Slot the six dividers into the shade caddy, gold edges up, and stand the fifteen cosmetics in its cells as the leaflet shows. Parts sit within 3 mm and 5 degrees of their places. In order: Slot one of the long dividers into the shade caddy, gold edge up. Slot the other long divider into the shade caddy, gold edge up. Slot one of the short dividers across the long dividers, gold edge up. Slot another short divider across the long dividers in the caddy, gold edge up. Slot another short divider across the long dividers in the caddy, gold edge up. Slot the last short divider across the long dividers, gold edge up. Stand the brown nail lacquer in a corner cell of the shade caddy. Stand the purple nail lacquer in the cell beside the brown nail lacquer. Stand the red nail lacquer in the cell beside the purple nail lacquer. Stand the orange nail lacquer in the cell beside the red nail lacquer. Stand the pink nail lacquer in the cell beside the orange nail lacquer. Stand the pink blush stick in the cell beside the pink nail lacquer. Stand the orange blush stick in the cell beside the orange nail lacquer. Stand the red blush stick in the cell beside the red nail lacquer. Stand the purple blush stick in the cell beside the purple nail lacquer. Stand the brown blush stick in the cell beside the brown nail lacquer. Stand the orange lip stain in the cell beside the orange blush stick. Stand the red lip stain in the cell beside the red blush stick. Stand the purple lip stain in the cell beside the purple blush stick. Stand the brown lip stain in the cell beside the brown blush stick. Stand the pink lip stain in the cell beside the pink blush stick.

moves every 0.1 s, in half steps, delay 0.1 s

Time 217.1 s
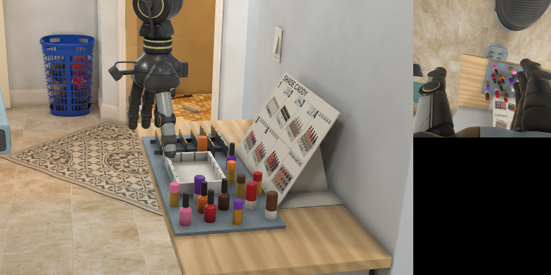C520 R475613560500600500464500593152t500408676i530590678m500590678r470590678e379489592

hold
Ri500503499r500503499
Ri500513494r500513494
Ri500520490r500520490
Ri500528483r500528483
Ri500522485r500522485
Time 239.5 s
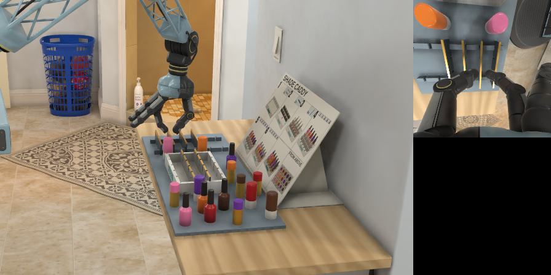C520 R475664718490599498403490479013t500481676i530622659m500517678r470622659e441526637

R500502500
R500520500
R502538499t500503500i500503498m500498500r500502498
R502538499t500506500m500494500
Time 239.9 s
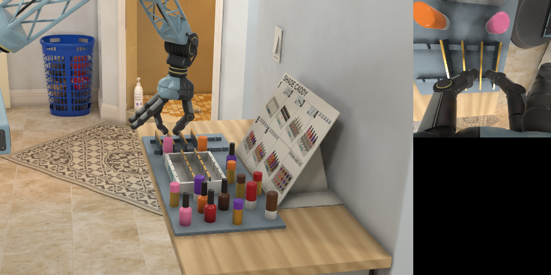C520 R475666718490599498403490478012t500481676i530622659m500517678r470622659e442527637

R500522500
R498506501500500500500t500506500m500494500
Rt500506500m500494500
Rt500503498m500496498
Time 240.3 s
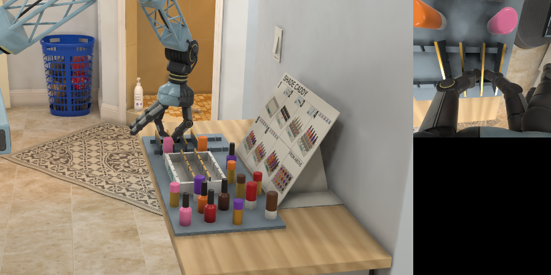C520 R475670718490599498403490479001t500487676i530624657m500512679r470621660e444530638

R500496500t500506497i500495504m500490495r500500499
R500478500t500510494i500493506m500483491r500496503
R500450500t500511495i500493506m500483492r500493505
R500418500t500511495i500492506m500482492r500494505
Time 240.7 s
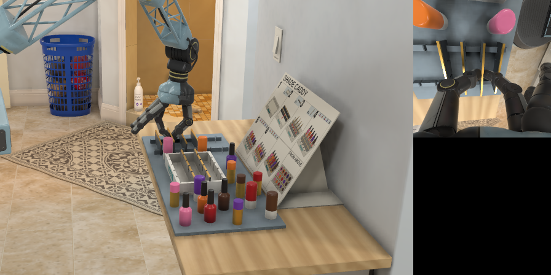C520 R475667718490599498403490479000t500488675i530620661m500510678r470616665e443529638

R502404490500504500500i500492506r500496503e464456472
R514414460500524500500i500492505e460452455
R525438423501546502500i500492505m500483492r500498501
R531462399501560502500i500492505
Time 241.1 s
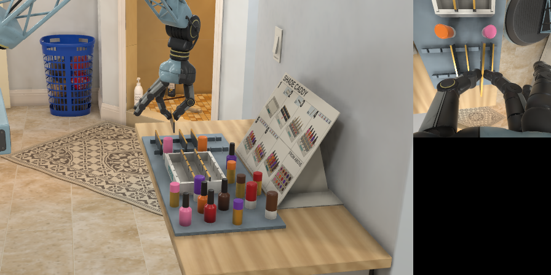C520 R477650713491600499401491490000t500488675i530610668m500510678r470610669e436520632

R534478393501564502500i500492505
R534490393501564502500i500492505r500496502
R534496390502564499500i500491504r500495503
R534500390502564499500r500494503
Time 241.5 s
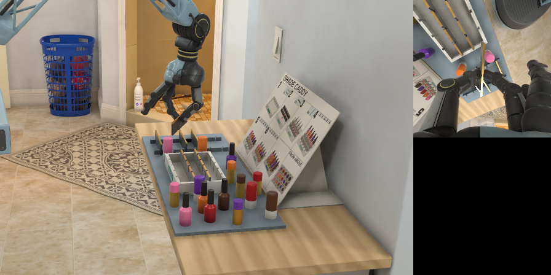C520 R484646691491599505407490535000t500488675i530601673m500510678r470606671e427511619

R534504393502564499500i500495502r500495503
R534508393500564500500
R534512393500564500500r500496502
R532516394500564497500r500498501
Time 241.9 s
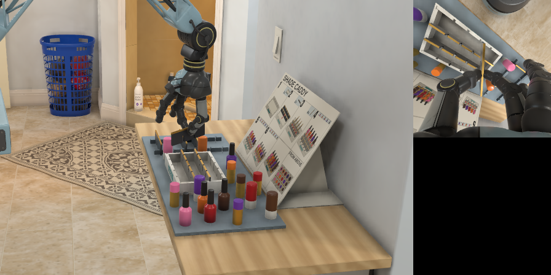C520 R491647668495599510433490574000t500488675i530595676m500510678r470601674e420507611

R530522398500562497500
R527530410500552497500r500499500
R523534430499542498500
R513536456499526498500
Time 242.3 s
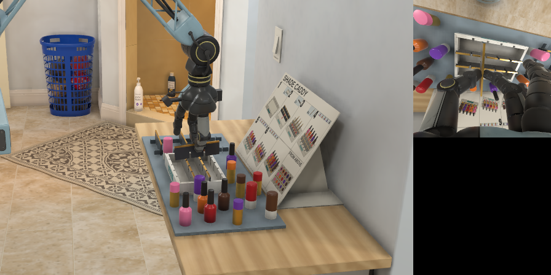C520 R497651650501599511465490593000t500488675i530595676m500510678r470599675e418506606

R506532479499512498500r500497501
R502520493499504498500
hold
hold
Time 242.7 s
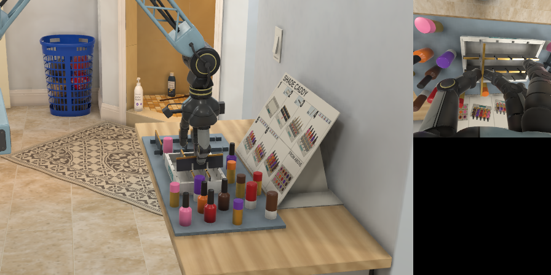C520 R499658644503599511478490597000t500488675i530595676m500510678r470595676e421508605

hold
R500500500
R500502497
R500506497
R500508497
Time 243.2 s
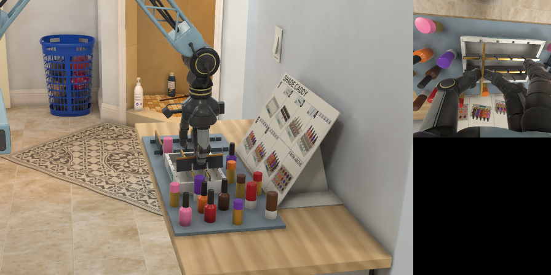C520 R499658644503599510478490597000t500488675i530595676m500510678r470595676e421508606

R500510500
R500512500
R500512500
R500512500
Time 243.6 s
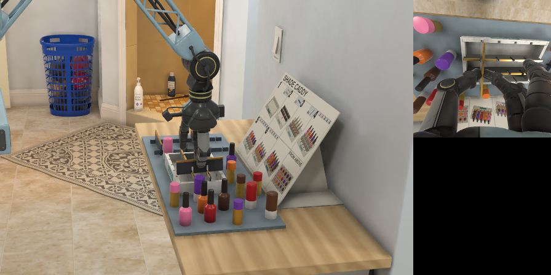C520 R499660643503599510477490597000t500488675i530595676m500510678r470595676e422509606

R498510501
R496508498
R496506498
R497506500500500503500
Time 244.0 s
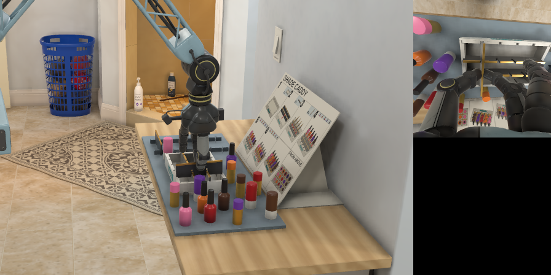C520 R498662643503599510477490597000t500488675i530595676m500510678r470595676e423510606

R501508502499500506500
R503510500499500506500
R502512499498500504500
R500512500498500504500
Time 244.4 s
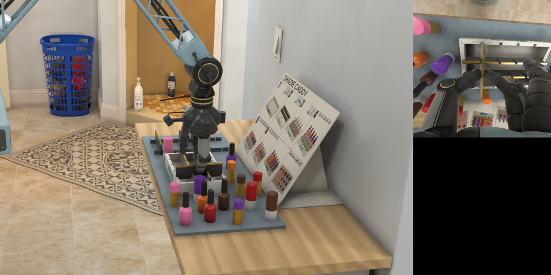C520 R499664643500599510478490597000t500488675i530595676m500510678r470595676e425512605

R501512502
R500512500
R500512500
R500512500
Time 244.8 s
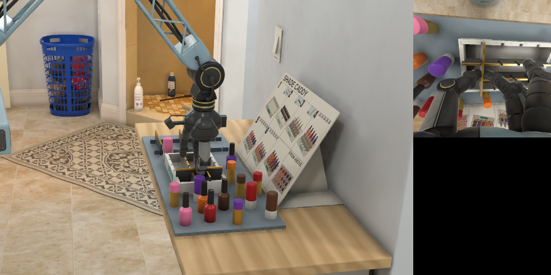C520 R499666643498600509478490597000t500488675i530595676m500510678r470595676e427514606

R500512500
R500508500
hold
hold
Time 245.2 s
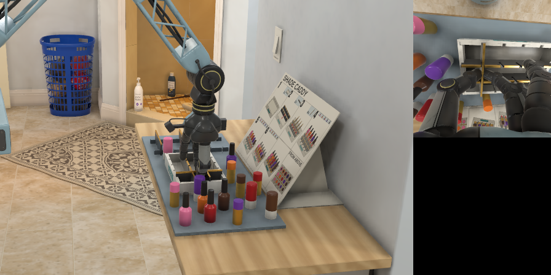C520 R499669643498600510478490597000t500488675i530595676m500510678r470595676e429515606

R500502500t500509496m500484493
R500504500t500504498m500493497
R500504500500500500500t500499500m500500501
Rm500501500
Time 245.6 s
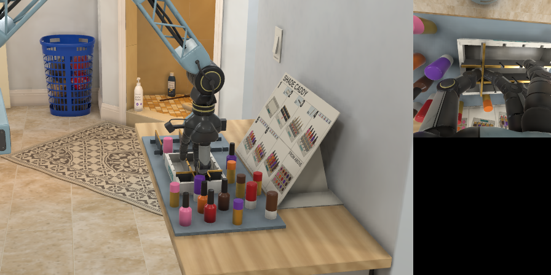C520 R499669643498599510478490597000t500488676i530595676m500510678r470595676e429516606

Rt500499500
R500498500t500499500m500501499
R500478500t500498500m500502500
R498456507499504498500t500495500i500505498m500505500r500505497
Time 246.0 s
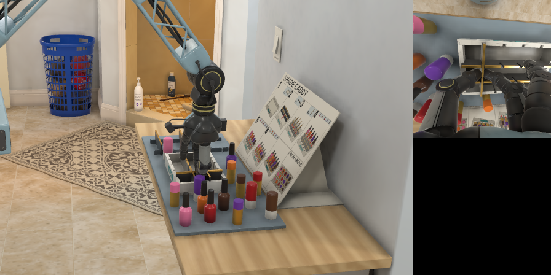C520 R499668643498599510478490597003t500486676i530595676m500512678r470595676e429516605

R492444538499522498500t500495500i500516491r500516491
R486446571500542500500i500517491r500520488
R482458598498556501500i500516490r500519488
R479472607498562501500i500514490r500515490
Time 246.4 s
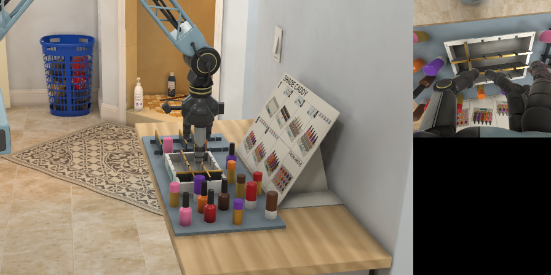C520 R497658653501599510498490599012t500482676i530610668m500517678r470611667e423509612

R480486605500562500500i500512491
R483492599500558500500r500506495
R482494592500554500500i500504496
R484496591500552500500i500502498
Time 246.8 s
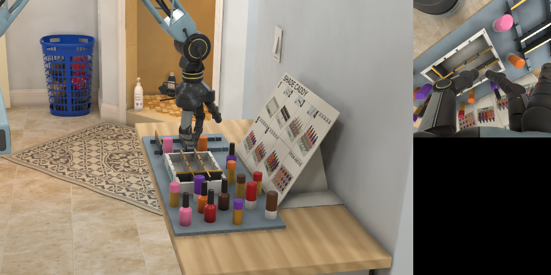C520 R493655675504600509541490591012t500481676i530623658m500517678r470623658e419504631

R483500589502552499500
R483504589502552499500
R483506589500552500500
R484508591500550500500
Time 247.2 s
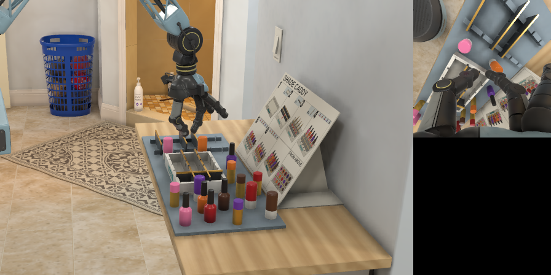C520 R489655693508599507572490568012t500481676i530625657m500517678r470624657e415503647

R485512589499550498500
R484518585499550498500
R485524579499546498500
R486530565502538499500
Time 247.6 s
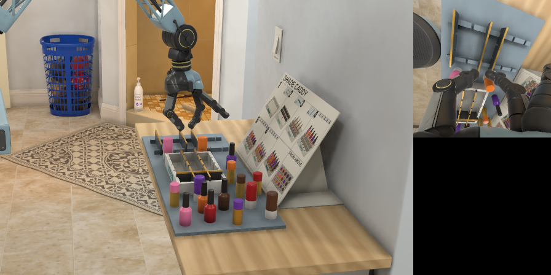C520 R486658712509600503592490537012t500481676i530625657m500517678r470624657e412506665

R493530545502526499500
R495526522500514500500
R499514508
hold
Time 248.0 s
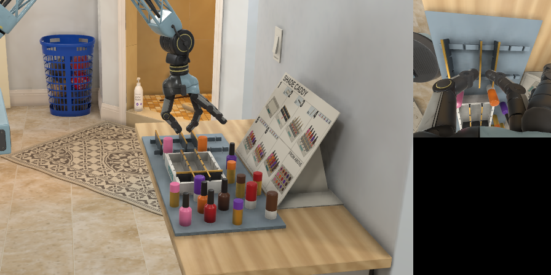C520 R485664720510600501597490521012t500481676i530625657m500517678r470624657e412510677

R499498498502500499500
hold
R500500500
R500508500
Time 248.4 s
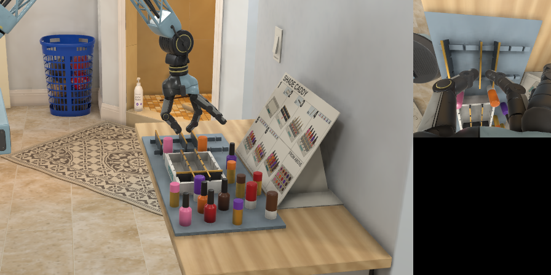C520 R485664720510599502597490521012t500481676i530625657m500517678r470624657e412510677

R497526500
R496538498t500503500m500497500
R497532500t500505500m500495500
R500516500m500495500
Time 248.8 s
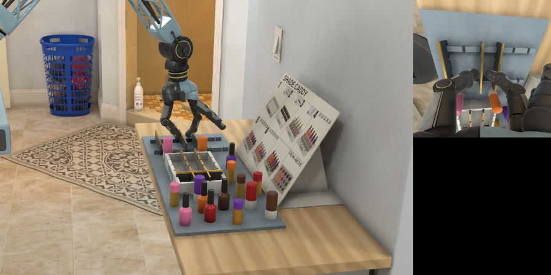C520 R484669720510599502597490521010t500482676i530625657m500516678r470624657e414513678

R500504500t500505500m500495500
Rt500505500m500495500
R499500498t500505500m500494500
R499492498t500502499i500499501m500495498
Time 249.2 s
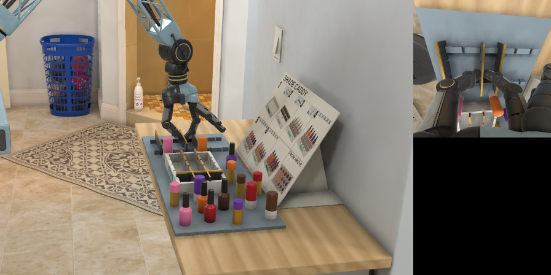C520 R484671720510599502597490521001t500487676i530625657m500511679r470624657e414514679

R499472498t500506497i500494505m500488494r500494505
R502450490500510500500t500510494i500493506m500482490r500493506e479474478
R506434469500532500500i500492506r500492506
R509434448498552501500t500512495i500492506m500483492r500492506
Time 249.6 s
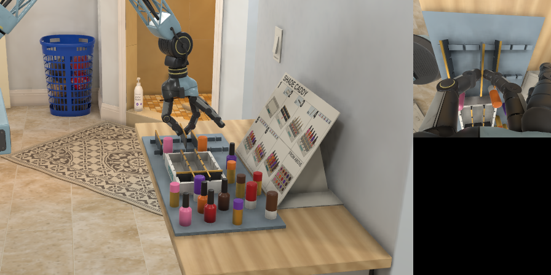C520 R484663718511599502598489516000t500487675i530619661m500509678r470619662e412511677

R509444438498562501500i500492506r500492506
R511458437497564500500i500492505r500492505
R514468435497564500500i500492505r500492505
R512474436496566501500i500492505r500492505
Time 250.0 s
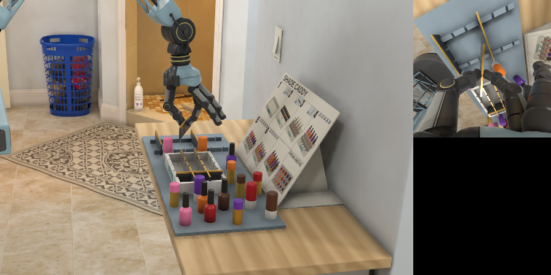C520 R486653706510599496596489472000t500488675i530610668m500509678r470609668e404504674

R512478436497566503500i500492505r500492505
R512482436497564503500i500492505r500492505
R512488433496564501500i500492504r500493504
R512494433497564500500
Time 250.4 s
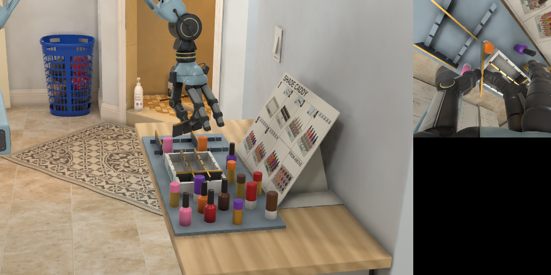C520 R488649694506599492576490436000t500488675i530601673m500509678r470601673e402503675

R512502436498564501500
R512512439498560501500i500497501
R511528447498550501500
R507538461498538501500
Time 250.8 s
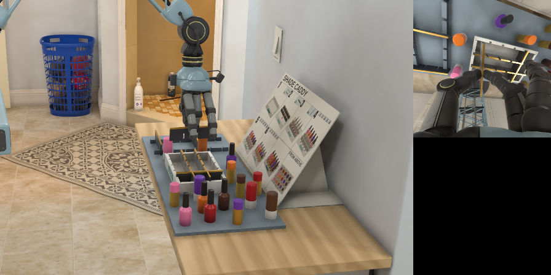C520 R491650679500599489535490407000t500488675i530595676m500509678r470597676e404505676

R504540476498520501500
R501534489498508501500
R499518498
hold
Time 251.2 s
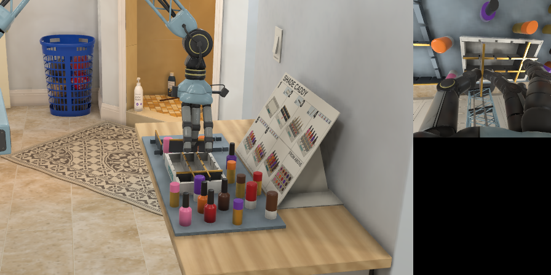C520 R492657674497599489522490403000t500488675i530594676m500509678r470597676e409510678

hold
hold
hold
R500504503503500500500
R498508504
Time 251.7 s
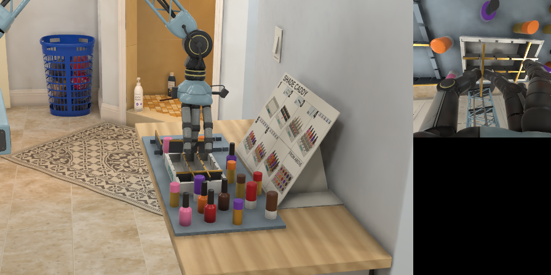C520 R492657675497599489522490403000t500488675i530594676m500509678r470597676e410510678

R498510501
R500510500
R500510500
R500512500
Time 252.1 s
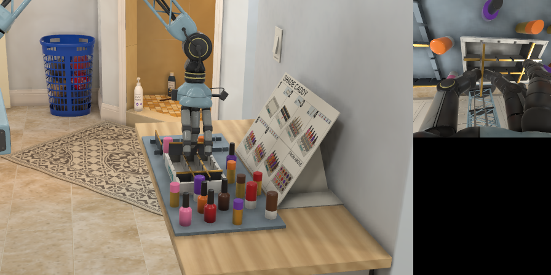C520 R492660675497599490522491403000t500488675i530594676m500509678r470597676e411511678

R500512500
R503510500
R506506501
R504506502500498497500
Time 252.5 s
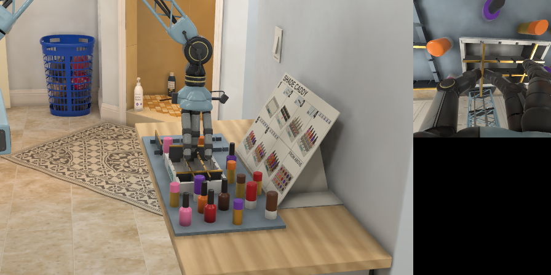C520 R492662675497599490522491403000t500488675i530594676m500509678r470597676e412512679

R500508500502498496500
R497510500501500494500
R497510500501502494500
R497510500501500494500
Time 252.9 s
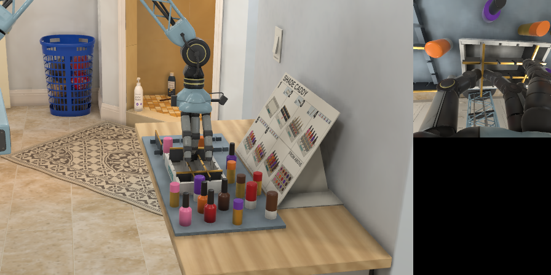C520 R492664675500600490522490403000t500488675i530594676m500509678r470597676e412512679

R499512498
R499512498502500499500
R500512500
R500510500
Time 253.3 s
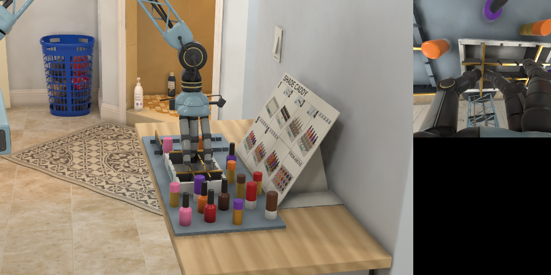C520 R492666675502600491522491403000t500488675i530594676m500509678r470597676e412512679

R500512500
R500512500
hold
hold
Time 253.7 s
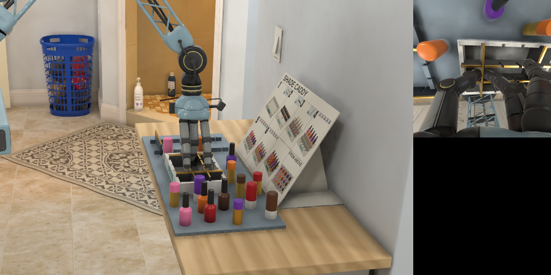C520 R492669675502600491522491403000t500488675i530594676m500509678r470597676e414514680

hold
R500502500t500506498m500491497
Rt500500499m500499500
R500502500t500499500m500501500
hold
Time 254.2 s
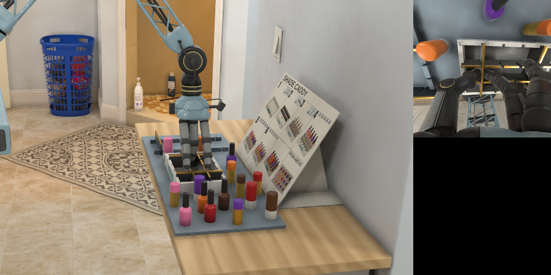C520 R492669675502600491522491403000t500487676i530594676m500510678r470597676e414514680

Rt500499500m500501499
R500498500
R500480500500498500500t500495500i500502499m500505500r500502499
R499458506500494500500t500494500i500512493m500506500r500515491
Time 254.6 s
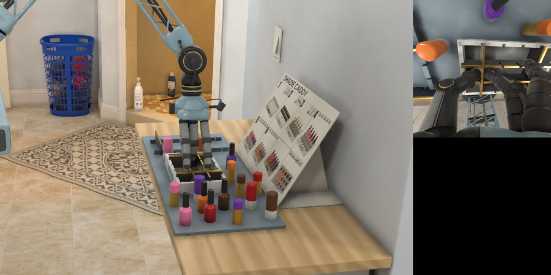C520 R492669675502600491522490403003t500486676i530595676m500512678r470597676e414514680

R500440526500476500500t500496500i500521488m500504500r500520487
R501440548500456500500m500502500r500520486
R502454563500444500500i500513491r500514489
R502470566500438500500i500511492r500509493
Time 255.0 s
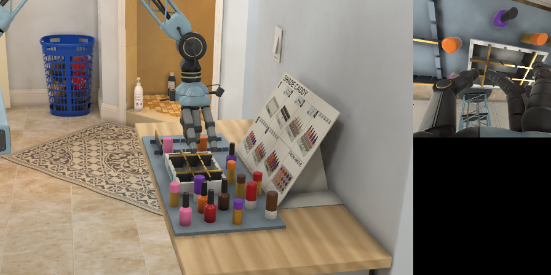C520 R492658680504600491538490408012t500481676i530612666m500517678r470615665e408508678

R502484566500436500500i500509493
R502490566501438502500r500503498
R503496564501438502500i500503498
R503500564500438500500
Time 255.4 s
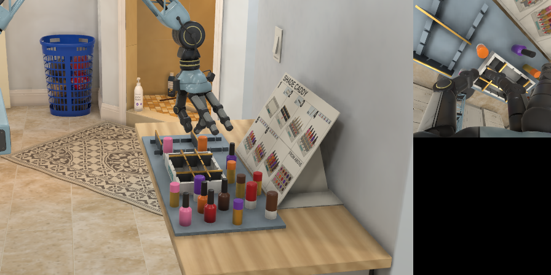C520 R492654694508600494575490434012t500481676i530623658m500517678r470624657e406506676

R503504567502438499500
R503508567502438499500
R502516563500438500500i500502498
R504522561500440500500
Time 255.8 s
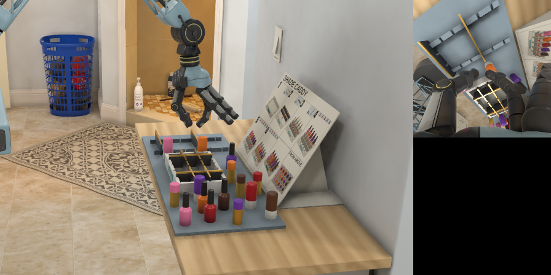C520 R493654708510599497596490474012t500481676i530623659m500517678r470625657e409508675

R503526554502448499500
R503530544503456500500
R501534530501470502500
R501532517500484500500
